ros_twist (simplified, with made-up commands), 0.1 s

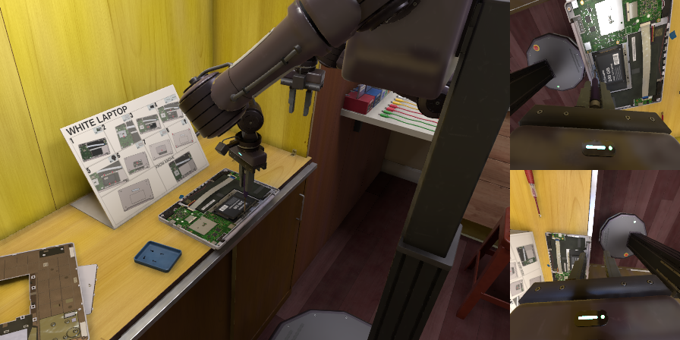R 322 -172 1047, 1 -1 -100, -99 -16 0, 32. L 369 26 877, 0 0 -100, 93 -37 0, 15. Base. Camera -99 800 1501, 42 -73 -54, -85 -52 5

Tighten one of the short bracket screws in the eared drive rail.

right_twist: {linear: {x: 0.000, y: 0.000, z: 0.000}, angular: {x: 0.00, y: 0.00, z: 0.00}}
right_gripper: {position: 0.032}
left_twist: {linear: {x: -0.001, y: 0.003, z: 0.000}, angular: {x: 0.02, y: 0.01, z: -1.92}}
left_gripper: {position: 0.000}
cmd_vel: {linear: {x: 0.000, y: 0.000}, angular: {z: 0.00}}
